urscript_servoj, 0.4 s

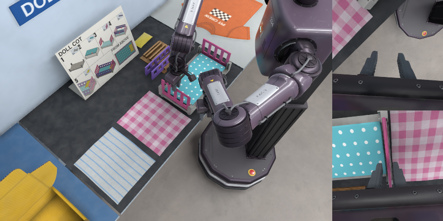R joints 96 1 -117 84 -64 8 28, 453 40 160, 0 0 -100, 57 82 0, 20. L joints 94 48 -125 130 -63 -17 86, 305 179 137, 0 0 -100, -99 -15 0, 40. Torso joints 843. Base. Camera 446 789 1203, 4 -51 -86, -100 -8 0
servoj([1.6744, 0.0164, -2.0403, 1.4657, -1.1093, 0.1468, 0.4950]) # right
rq_move(209) # right
servoj([1.6429, 0.8296, -2.1732, 2.2670, -1.1021, -0.3029, 1.4992]) # left
rq_move(163) # left
set_torso([0.843])
set_base([0.000, 0.000, 0.0000])

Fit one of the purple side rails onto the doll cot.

servoj([1.7353, 0.1586, -1.9970, 1.6007, -1.1614, 0.1453, 0.6835]) # right
servoj([1.6446, 0.8292, -2.1719, 2.2677, -1.1041, -0.3006, 1.5008]) # left
